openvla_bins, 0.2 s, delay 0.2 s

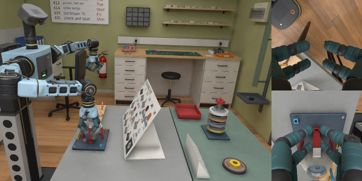R -224 193 1016, -4 93 38, -100 -4 -1, 11, tips 19 -14 131, 19 13 131, -19 14 131, -19 -14 131. L -324 -141 1624, -3 94 35, 66 -24 71, 20, tips 19 18 109, 19 -18 109, -19 -18 109, -19 18 109. Base. Camera 638, 3 -94 -34

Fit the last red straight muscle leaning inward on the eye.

129 129 129 128 128 128 26 128 128 128 128 128 128 128 128 128 128 128 128 128 128 128 128 128 128 46 128 128 128 128 128 128 128 128 128 128 128 128 128 128 128
